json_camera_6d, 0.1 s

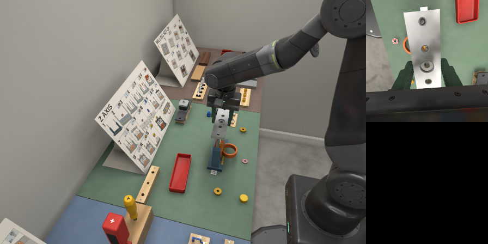R 143 -5 917, 2 74 67, -96 -17 22, 48. Base. Camera 811, -2 -74 -67
{"arm": {"position": [0.143, -0.005, 0.917], "rotation": [-0.272, 0.650, -0.710, -0.962, -0.167, 0.215], "gripper": 0.048}, "base": [0.000, 0.000, 0.000]}

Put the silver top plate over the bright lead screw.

{"arm": {"position": [0.143, -0.004, 0.919], "rotation": [-0.272, 0.649, -0.710, -0.962, -0.169, 0.214], "gripper": 0.038}, "base": [0.000, 0.000, 0.000]}
